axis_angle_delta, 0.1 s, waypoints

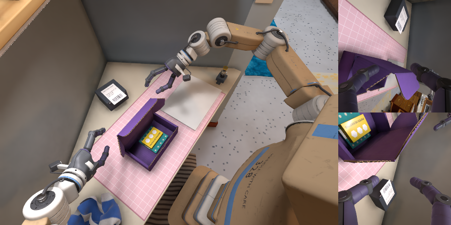R 546 -143 221, 36 76 -54, 32 44 84, 54, tips 0 -35 146, 0 35 147. L 542 128 222, 38 -75 -54, 33 -43 84, 54, tips 0 36 146, 0 -35 146. Base. Camera 256 164 730, 29 -42 -86, -82 -57 0

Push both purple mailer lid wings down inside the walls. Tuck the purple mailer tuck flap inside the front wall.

right position: 0.1 -0.1 0.1; rotation: 0.44 -0.25 -0.86 1.8; gripper: 5.4; thumb: 0.0 0.0 0.0; index: 0.0 0.1 0.0
left position: 0.1 -0.1 0.1; rotation: -0.32 -0.16 0.94 1.8; gripper: 5.5; thumb: 0.0 0.0 0.0; index: 0.0 -0.1 0.0
